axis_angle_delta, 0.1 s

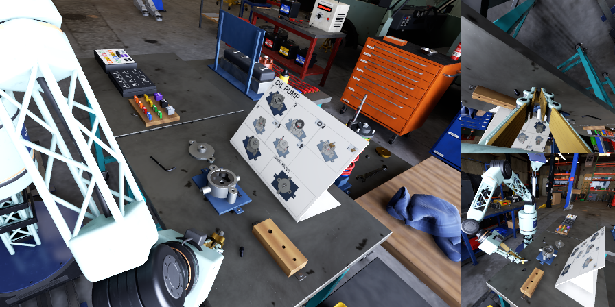R 454 -784 34, 61 36 -71, -52 86 0, 11. Base. Camera 197 -1081 631, 53 60 -61, 81 -56 16

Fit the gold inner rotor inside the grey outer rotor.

position: 0.0 0.0 0.4; gripper: 0.0
base: 0.0 0.0 0.0
